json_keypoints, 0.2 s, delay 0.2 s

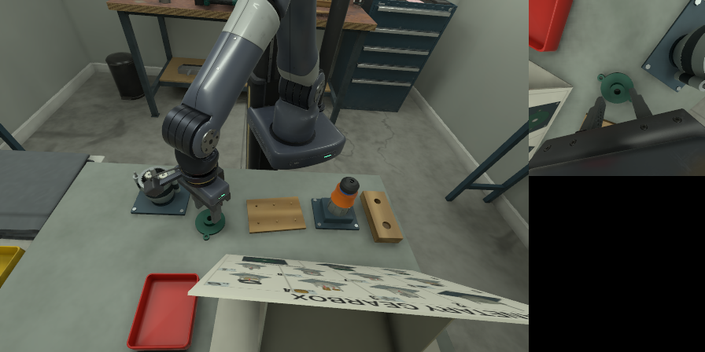R 325 -352 56, 0 0 -100, -88 -48 0, 46. Base. Camera 639 -370 522, -60 29 -75, 36 93 7
{"arm": {"points": [324.9, -352.0, 175.7, 353.5, -336.2, 55.7, 295.9, -367.4, 55.7]}, "base": [0.0, 0.0, 0.000]}

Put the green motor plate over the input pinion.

{"arm": {"points": [325.2, -351.2, 171.3, 354.3, -335.3, 51.4, 296.7, -366.5, 51.2]}, "base": [0.0, 0.1, 0.001]}
